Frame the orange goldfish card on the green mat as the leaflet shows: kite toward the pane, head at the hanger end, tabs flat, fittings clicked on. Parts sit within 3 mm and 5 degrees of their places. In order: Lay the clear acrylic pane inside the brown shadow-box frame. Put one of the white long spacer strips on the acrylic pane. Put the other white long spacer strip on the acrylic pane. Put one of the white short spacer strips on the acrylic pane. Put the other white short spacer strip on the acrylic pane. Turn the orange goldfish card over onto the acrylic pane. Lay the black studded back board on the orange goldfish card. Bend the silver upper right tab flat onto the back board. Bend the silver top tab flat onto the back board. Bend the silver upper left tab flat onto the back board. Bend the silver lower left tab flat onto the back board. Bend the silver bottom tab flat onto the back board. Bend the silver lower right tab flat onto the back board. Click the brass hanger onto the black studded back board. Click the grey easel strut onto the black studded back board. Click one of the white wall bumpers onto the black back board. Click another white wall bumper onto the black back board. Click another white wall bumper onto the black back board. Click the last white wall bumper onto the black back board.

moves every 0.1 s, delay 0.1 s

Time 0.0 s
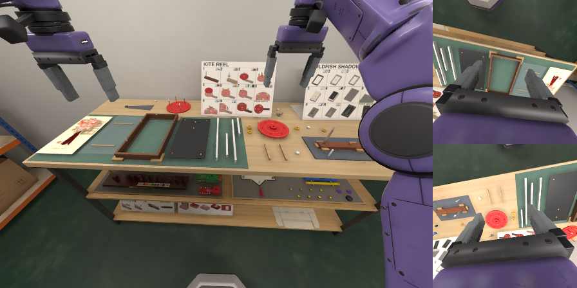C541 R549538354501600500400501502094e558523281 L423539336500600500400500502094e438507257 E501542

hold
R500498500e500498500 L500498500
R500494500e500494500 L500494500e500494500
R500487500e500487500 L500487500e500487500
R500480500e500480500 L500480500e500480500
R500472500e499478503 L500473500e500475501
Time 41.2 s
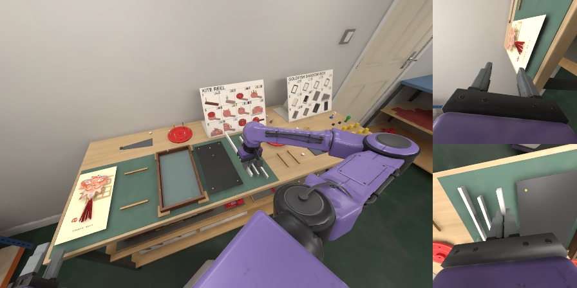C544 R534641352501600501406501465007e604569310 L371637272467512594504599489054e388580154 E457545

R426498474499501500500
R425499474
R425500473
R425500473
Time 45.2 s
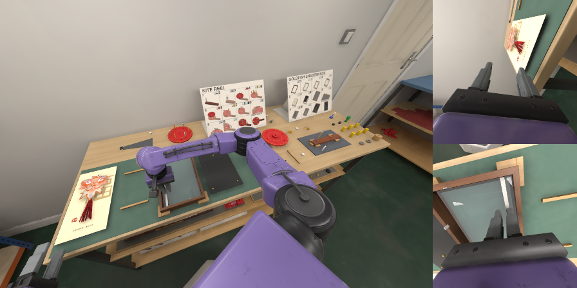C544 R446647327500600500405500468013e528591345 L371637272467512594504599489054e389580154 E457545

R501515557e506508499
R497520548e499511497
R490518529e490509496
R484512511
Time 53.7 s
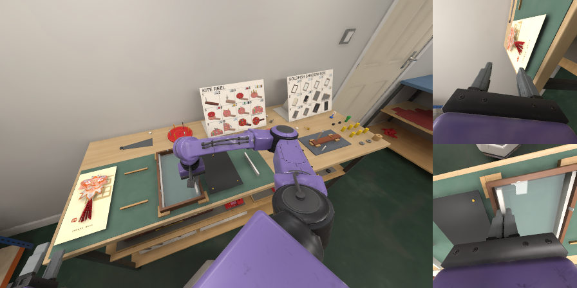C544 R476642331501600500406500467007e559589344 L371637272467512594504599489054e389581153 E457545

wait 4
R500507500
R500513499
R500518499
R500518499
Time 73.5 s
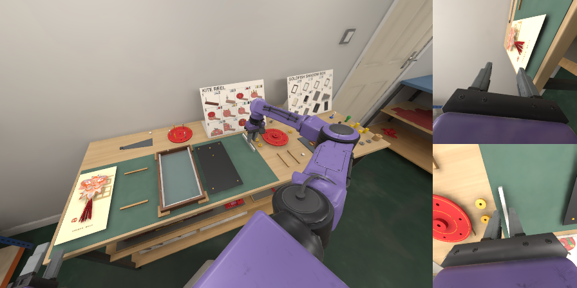C544 R551645401500600500405500468020e590576328 L371637272467512594504599489054e389581153 E457545

R502518495
R502526495500499500500
R501526497
R500518499
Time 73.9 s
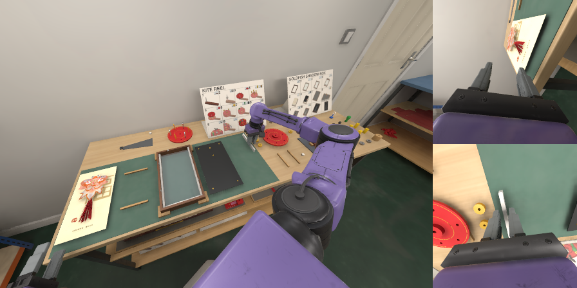C544 R551651400500600500406500467020e591577328 L371637272467512594504599489054e389581153 E457545

R500509500
hold
hold
hold
R500500500500500500480
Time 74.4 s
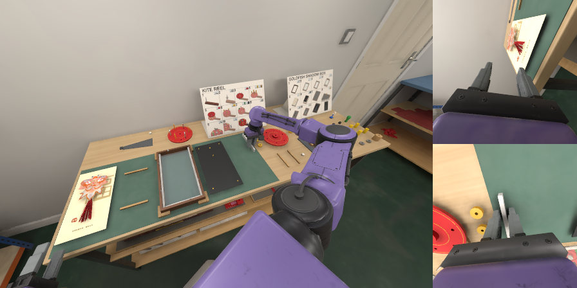C544 R551654400500600500406500467020e590577329 L371637272467512594504599489054e389581153 E457545

hold
hold
hold
hold
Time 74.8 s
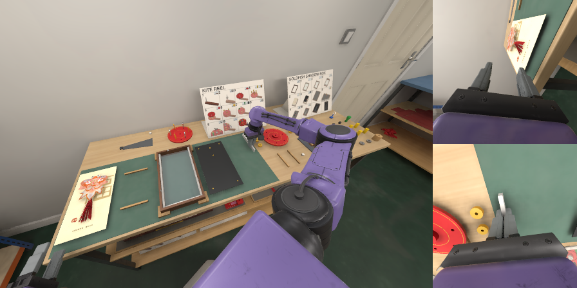C544 R551655400500600500406500467007e590577329 L371637272467512594504599489054e389581153 E457545

hold
R500486500
R499472500
R491459498500497500500
R479456495500491500500
R458467491500482500500
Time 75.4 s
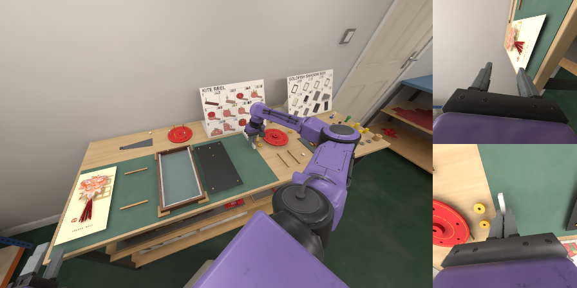C544 R550647400500600500406500466007e591576328 L371637272467512594504599489054e389581153 E457545

R439481488500475500500
R425493485499470500500
R420498484499468500500
R419499483500467500500e462514524
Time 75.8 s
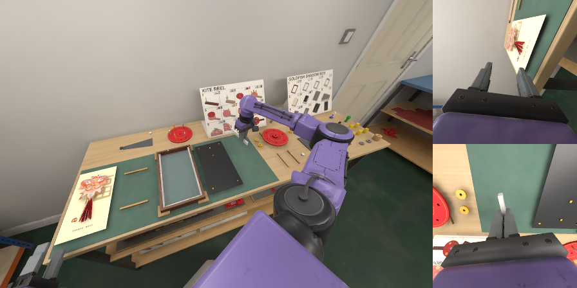C544 R536639397500600500415500448007e586577332 L371637272467512594504599489054e389581153 E457545

R420500483500467500500
R420500483500467501500
R420500483500467501500
R419500484500467501500
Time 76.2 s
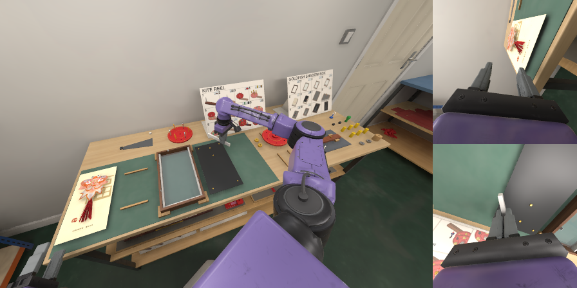C544 R506639391500600499445500417007e572582340 L371638272467512594504599489054e389581153 E457545

R419500483501467501500e440512515
R419500483501467500500e437512510
R421500484501468501500e434511506
R428502485501472501500e437507502
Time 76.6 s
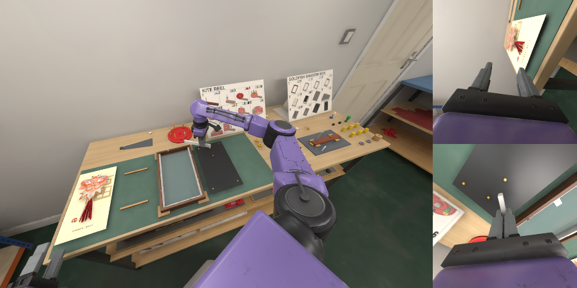C544 R478639385500600499481499402007e552586346 L371638272467512594504599489054e389581153 E457545

R437505487501478501500e444508497
R451509490501485501500
R463511492
R478509496500497500500
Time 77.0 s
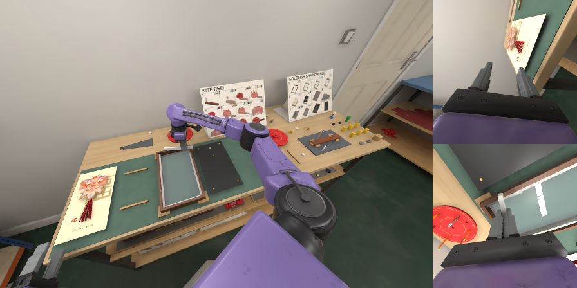C544 R456640381500600500510500400007e532588346 L371638272467512594504599489054e389581153 E457545

hold
hold
hold
hold
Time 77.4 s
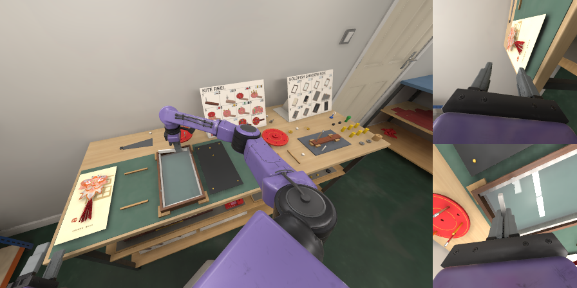C544 R450642379500600500512500401007e526589345 L371638272467512594504599489054e389581153 E457545

R500500500
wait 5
R501508500
R501515500500499500500
R502522501
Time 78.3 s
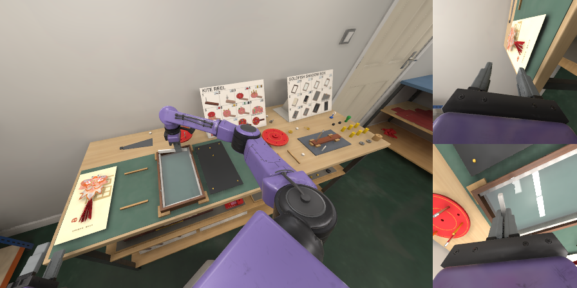C544 R450643380500600500512500401007e526589345 L371637272467512594504599489054e389581153 E457545

R501522502501498500500
R500517505501494500500
R498511507501489500500
R498507509500486501500
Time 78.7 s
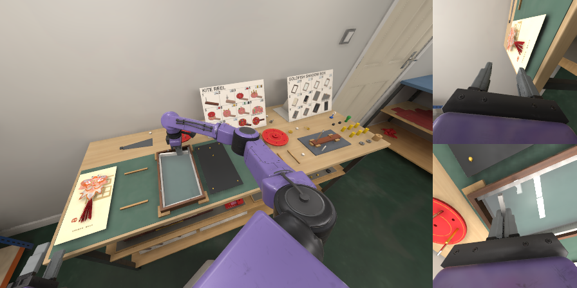C544 R450650380501600500515500401007e526591344 L371637272467512594504599489054e389581153 E457545

R497505509500486501500e492506497
R498506507500489500500
R499506505501493500500
R499504503501496500500
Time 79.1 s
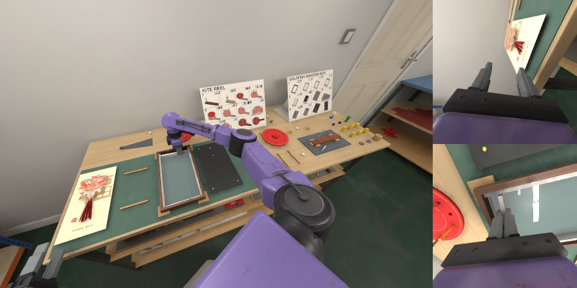C544 R449652383500600500530500405007e523593343 L371637272467512594504599489054e389581153 E457545

R499502501500498500515
R500501500500499500506
hold
hold
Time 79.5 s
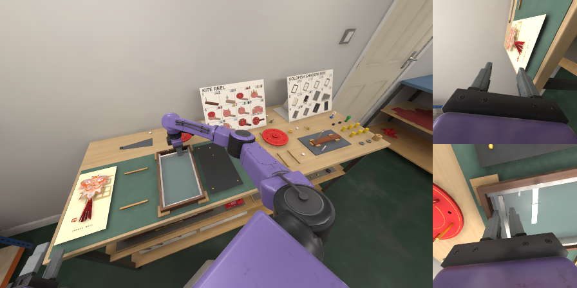C544 R449653384500600500534500406012e522593343 L371637272467512594504599489054e389581153 E457545

R500498500
R500489500
R500480499
R498477492
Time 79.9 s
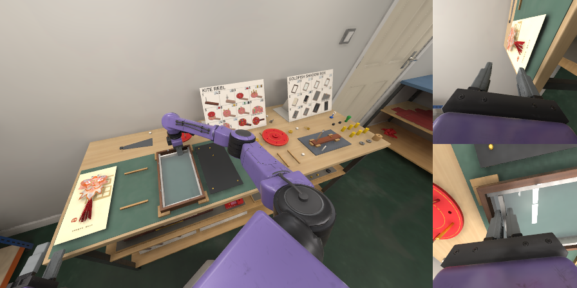C544 R449652384500600500534500406013e523593343 L371637272467512594504599489054e389581153 E457545

R496482484
R495493476499501500500
R494504473e505505500
R492515476e501511497
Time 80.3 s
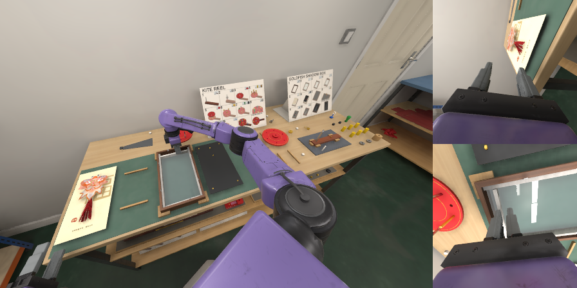C544 R448646380500600501533501406013e524590344 L371637272467512594504599489054e389581153 E457545

R491522484
R491520497
R492513509
R494506516
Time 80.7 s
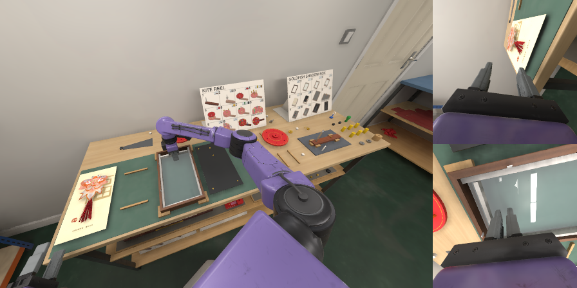C544 R445652373500600500533500406013e523594343 L371637272467512594504599489054e389581153 E457545

R494502516
R495500515
R495500514
R496499510
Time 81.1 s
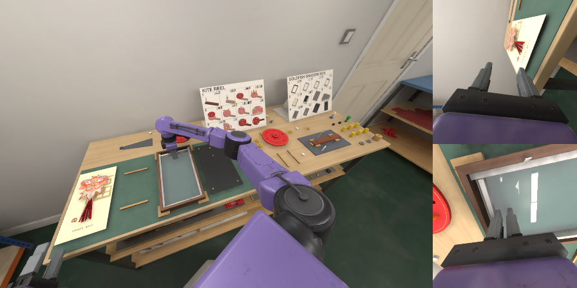C544 R443654379500600499533499406013e518593341 L371638272467512594504599489054e389581153 E457545

R498500506
hold
hold
hold
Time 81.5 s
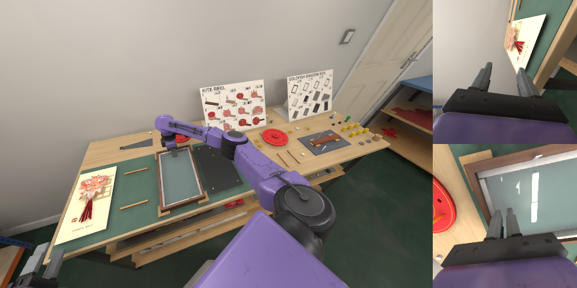C544 R442653381500600499533499406012e515593341 L371638272467512594504599489054e389581153 E457545

R502497496 L492505500
R503492491 L484510500
R503478491e513495505 L478513500
R501465493e508489505 L478513500
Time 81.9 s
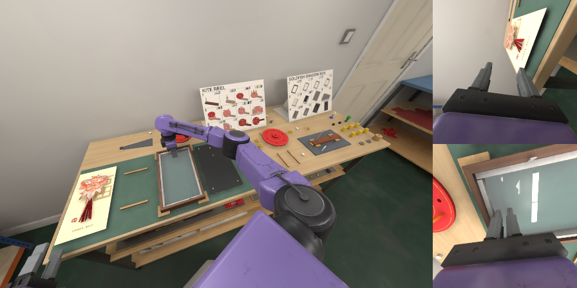C544 R443652379500600500533500406013e517593341 L368639272467512594504599489054e388581154 E457545

R495456489499505500500e500484504 L485509500
R487456480497512501487e495483502 L492505500
R475468464495522501500e487487498
R464482450493531501500e481490494
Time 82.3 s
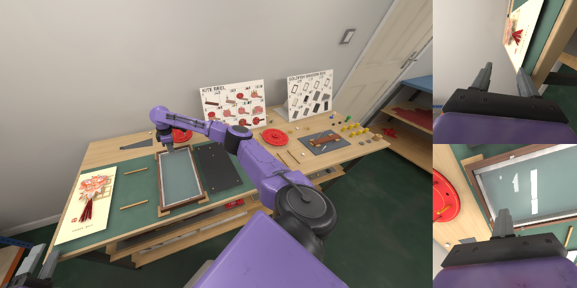C544 R440638375499600499525499403000e519588343 L363642272468512594504599489054e387581157 E457545

R457494440492537501500e476496491
R454498437491539501500e474497489
R454500435491540502500e475498489
R455499436491540502500e475497488
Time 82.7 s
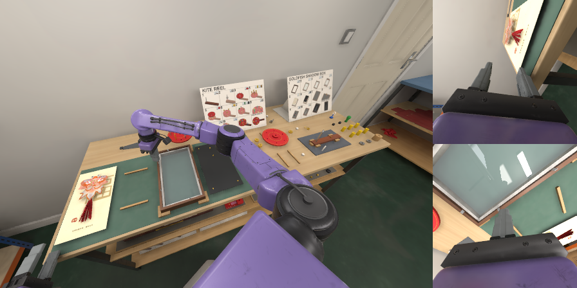C544 R426636355495599491484490402000e512586340 L363642272467512594504599489054e387581157 E457545

R455499436491540502500e475499486
R454499437491540502500e475498484
R453500437491541502500e474498482
R453500437491540502500e471498479
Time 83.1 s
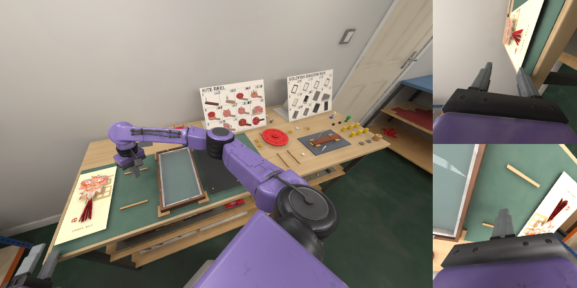C544 R411635334487598485441481421000e503585336 L363642272467512594504599489054e387581157 E457545

R454501438491539502500e472499477
R456503441492537502500e472498475
R462509450494529502500e475502475
R470514460496520502500e478505477
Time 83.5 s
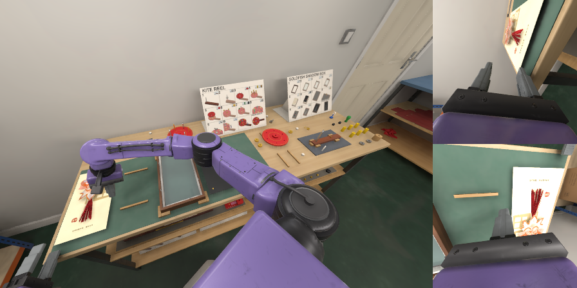C544 R397636315479596484416474453000e492584328 L363643272467512594504599489054e387581157 E457545

R478519472498512502500
R484520480
R491515489
R496508494
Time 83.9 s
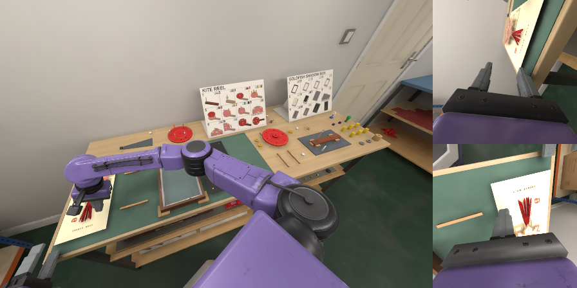C544 R388642303475596485409471471000e486586320 L363642272467512594504599489054e387581157 E457545

R499503499
hold
hold
hold
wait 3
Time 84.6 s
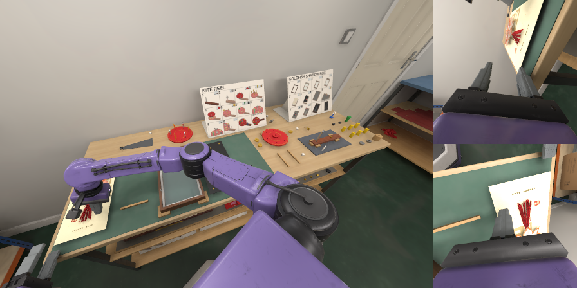C544 R387643302474595485409471470000e485587319 L363642272467512594504599489054e387581157 E457545

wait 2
R500509499 L499503503
R500518498 L498506505
R500523498 L497508508
R500521498500499500500 L497508508
R500516499 L498506505
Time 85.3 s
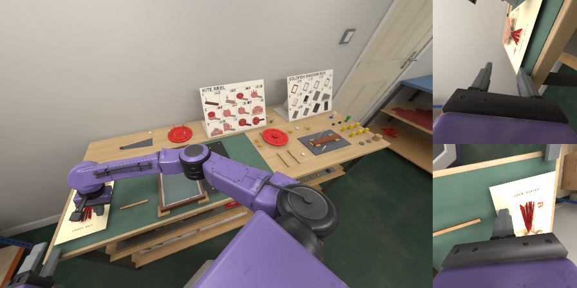C544 R387648302474595485409471470000e484588318 L363644274467512594504599489054e385581160 E457545

R501512499 L499503502500499500500
Re499506498
hold
hold
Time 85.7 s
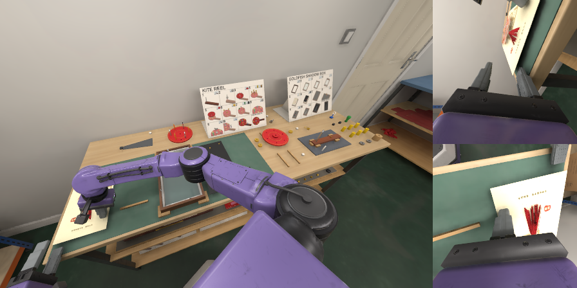C544 R387653302474595484409471470000e484590317 L362645275467512594504599489054e384582162 E457545

hold
hold
R500500500
hold
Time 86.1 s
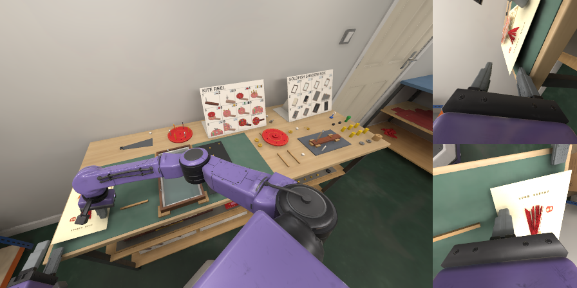C544 R387653302475595484409471470000e484591317 L362645275467512593504599489054e384582162 E457545

hold
L498500506
L496500511
L495500516
L494500517
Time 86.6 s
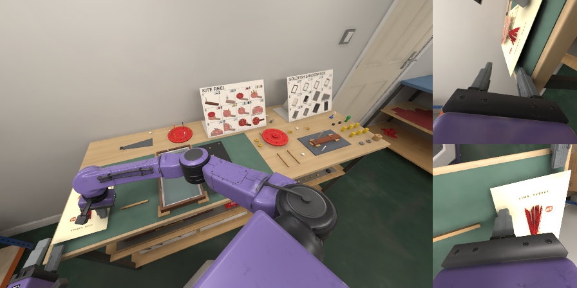C544 R387653302474595484409471470000e484591317 L362645277467512594504599489054e384582164 E457545

L495499517
R500498500 L495499516
R500489500 L497499511
R501477501
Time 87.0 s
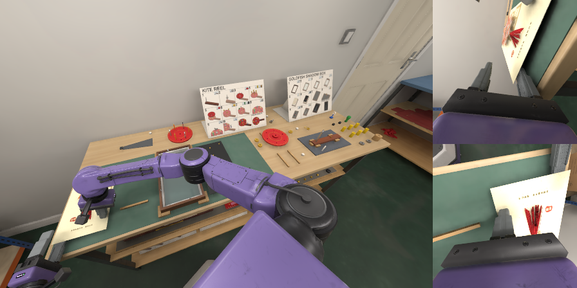C544 R387652301474595484409471470000e484591317 L360645283467512594504599489054e382582169 E457545

R505465502
R509458503e509483515 L500500500500500500460
R513460504 L500500500500500500460
R513466504 L500500500500500500460
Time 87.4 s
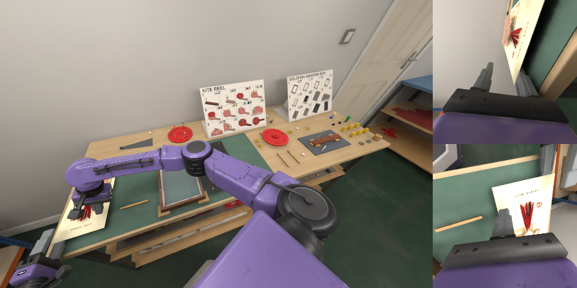C544 R389641302474595485409470470000e486586321 L359645284467512594504599489034e381582171 E457545

R509479504 L500500500500500500482
hold
R502497500
hold
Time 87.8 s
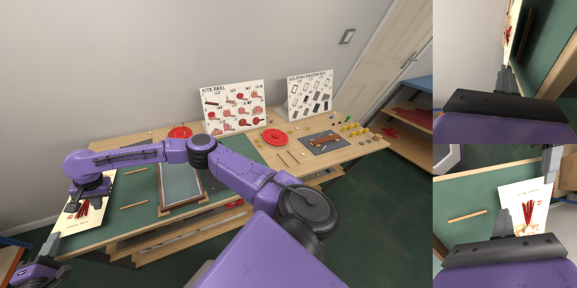C544 R392634303474595484409471470000e489583325 L359646284467512594504599489000e381582171 E457545

hold
hold
R510496509502500498500 L500487500503500501500
R522492519504500496500e512492514 L501475500506500501500
R538485534507500493500e523488523 L504465501510500496500
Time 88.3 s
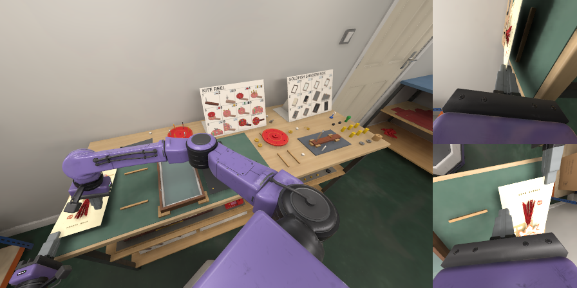C544 R392634304475596485409471470000e489582325 L359645284467512594504599489000e382582170 E457545

R550481543509500491500e532483528 L511465502513499488500
R557478551511501489500e536480529 L520474503517499471500
R561479553512500488500e540479527 L530485504521499454500
R561482554511500489500e541480524 L535494505523499442500e500504501
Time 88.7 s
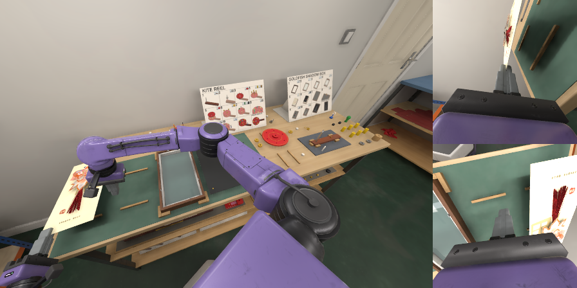C544 R407628317483598494407482468000e499577334 L362634284467503594517599503000e383580166 E457545

R561485555509500490500e545483523 L539497506524500437500e499507503
R560491555507500492500e548490521 L541499507524500435500e498508505
R560495556505500494500e551496519 L543498508524500435500e498510508
R558500556e553501516 L548498511524500435500e496510517
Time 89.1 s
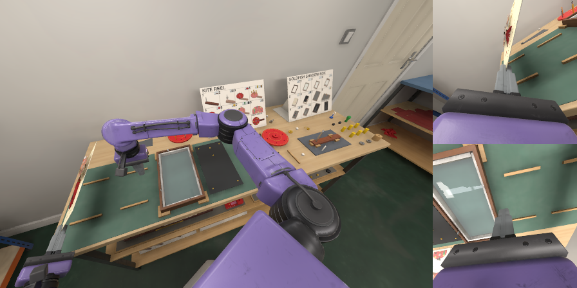C544 R427623335494600506406496467000e514572342 L375632286467501594576560526000e383582167 E457545

R556504554e553505513 L554499515524500435500e494513525
R548506546e545506508 L560500519524500435500e493516534
R537506536e534506505 L563501521523501435500e495521540
R522503522 L565501522523501435500e498526544
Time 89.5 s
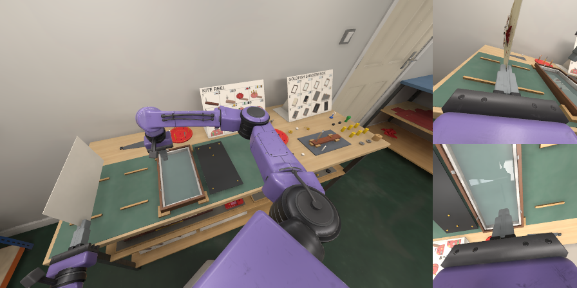C544 R446623353496600508406499467000e532573347 L392632290467500594593482533000e381586175 E457545

L565501522523501435500e503532546
L567500523523501435500e508537548
L567501523522501437500e515541550
L569501524517500449500e520542552
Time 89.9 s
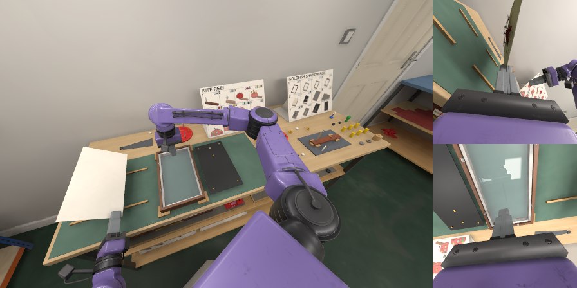C544 R451624358497600508406500467000e537574347 L414632298467500595551416518000e381596190 E457545

L569501524512500463500
L570501524506500479500
L569501524502501490500
L569501523500501496500
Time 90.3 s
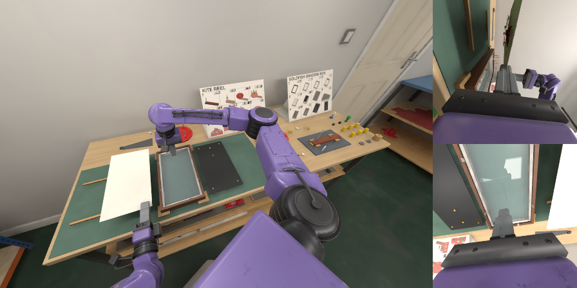C544 R451624358497600508406500467000e537574347 L434633305467501594506400503000e389610208 E457545

L569501523499501498500
L568502523
L567502523498500499500e555524538
L558501520
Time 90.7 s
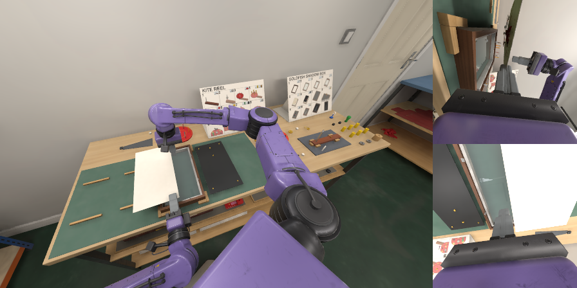C544 R451624358497600508406500467000e537574347 L461633314467503595499400503000e404620225 E457545

L547501515
L528501509
R500500500 L513500504
L503500501
